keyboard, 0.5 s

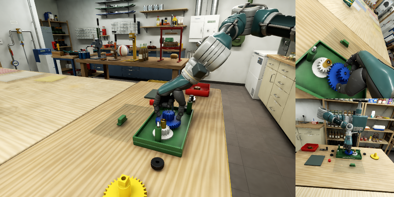R 66 238 446, 0 100 0, -93 0 38, 32, tips 15 14 124, 15 80 125, 6 43 71, -10 41 61, -22 40 56. Base. Camera 290, 0 37 93, 100 1 0

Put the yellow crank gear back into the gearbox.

> a18 r46 s37 q3 x8 thumb 0 5 0 index 0 -7 0 middle 0 0 1 ring 0 -1 3 little 0 -1 4
